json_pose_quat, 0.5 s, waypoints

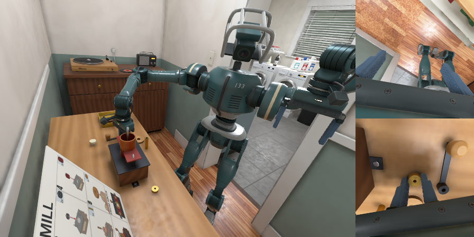R 492 -319 22, -1 -1 -100, -11 -99 1, 25. L 357 312 316, 0 0 -100, 0 -100 0, 110. Base. Camera 912 220 529, -76 -45 -47, -56 82 13
{"right": {"position": [0.492, -0.319, 0.022], "rotation": [0.007, 0.999, -0.054, -0.004], "gripper": 0.025}, "left": {"position": [0.357, 0.312, 0.316], "rotation": [0.000, -1.000, 0.000, 0.000], "gripper": 0.110}, "base": [0.000, 0.000, 0.000]}

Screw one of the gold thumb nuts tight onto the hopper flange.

{"right": {"position": [0.502, -0.307, 0.082], "rotation": [0.003, 0.983, 0.183, -0.006], "gripper": 0.000}, "left": {"position": [0.357, 0.312, 0.315]}}
